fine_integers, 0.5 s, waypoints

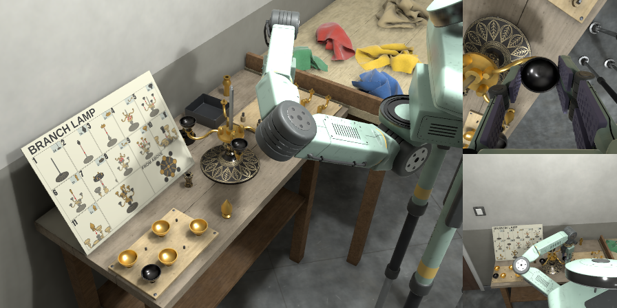R 551 -137 178, 3 2 -100, -99 -14 -3, 42. Base. Camera 405 1016 981, 17 -75 -64, -97 -24 2
55103,-13717,17772,-23468,20341,-62,4221,0,0,0

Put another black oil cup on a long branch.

55107,-13713,16714,-23464,20338,-68,3217,3,8,1
